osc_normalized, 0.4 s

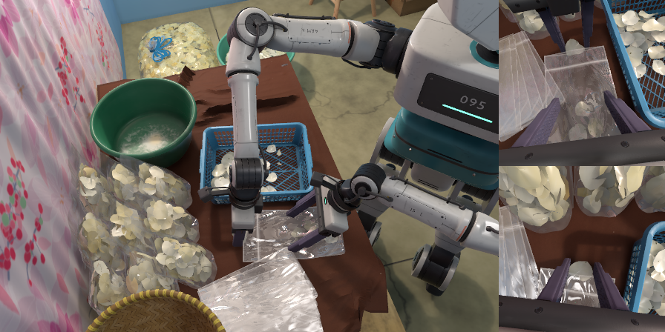R 508 -363 17, 8 -12 -99, -83 -55 0, 45. L 435 -244 21, 30 -49 -82, -86 -52 0, 85. Camera 892 -31 999, -47 -34 -81, -52 85 -5

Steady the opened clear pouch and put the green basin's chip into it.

[-0.002, 0.007, -0.009, 0.129, 0.085, 0.001, 0.31, 0.000, 0.000, 0.000, 0.000, 0.000, 0.000, -0.32]
